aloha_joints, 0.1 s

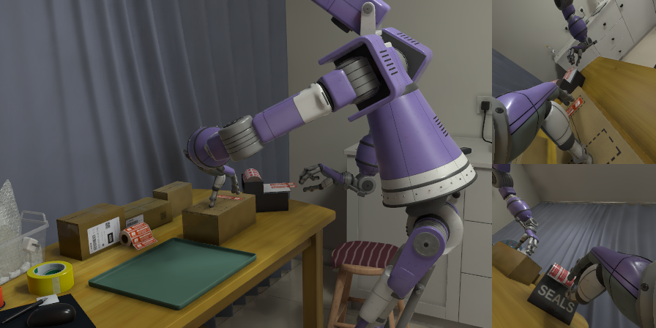R joints 49 60 -108 71 69 87 -2, 372 -304 74, 78 47 -42, 36 22 91, 16, tips 15 31 125, 24 62 126, 7 62 125, -10 41 66. L joints 80 32 -81 73 111 -51 -82, 511 40 113, 15 -15 -98, 19 97 -12, 96, tips 15 13 123, 24 -107 124, 7 -107 126, -10 -40 66. Torso joints 483. Base. Camera -400 1697 682, 43 -87 -24, -90 -44 -3
[1.401, 0.557, -1.420, 1.273, 1.935, -0.895, -1.435, 1.00, 0.015, 0.013, 0.123, 0.024, -0.107, 0.124, 0.007, -0.107, 0.126, -0.010, -0.040, 0.066, 0.852, 1.050, -1.888, 1.236, 1.198, 1.513, -0.031, 0.17, 0.015, 0.031, 0.125, 0.024, 0.062, 0.126, 0.007, 0.062, 0.125, -0.010, 0.041, 0.066, 0.483, 0.000, 0.000, 0.000]

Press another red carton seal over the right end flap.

[1.405, 0.531, -1.418, 1.233, 1.942, -0.977, -1.529, 1.00, 0.016, 0.013, 0.123, 0.024, -0.106, 0.124, 0.007, -0.107, 0.126, -0.010, -0.040, 0.066, 0.853, 1.049, -1.888, 1.235, 1.198, 1.512, -0.031, 0.17, 0.015, 0.031, 0.125, 0.024, 0.062, 0.126, 0.007, 0.062, 0.125, -0.010, 0.041, 0.065, 0.483, 0.000, 0.000, 0.000]
